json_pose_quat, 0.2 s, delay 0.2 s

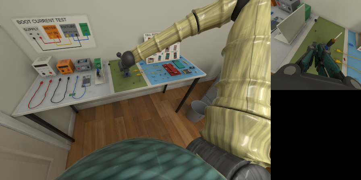R 761 -118 947, 72 10 -69, 14 -99 0, 6. Base. Camera 126 -25 1372, 65 -21 -73, -31 -95 0
{"arm": {"position": [0.761, -0.118, 0.947], "rotation": [0.028, -0.917, -0.063, -0.392], "gripper": 0.006}, "base": [0.000, 0.000, 0.000]}

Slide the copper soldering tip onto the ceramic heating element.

{"arm": {"position": [0.811, -0.158, 1.002], "rotation": [0.015, -0.918, -0.034, -0.396], "gripper": 0.000}}
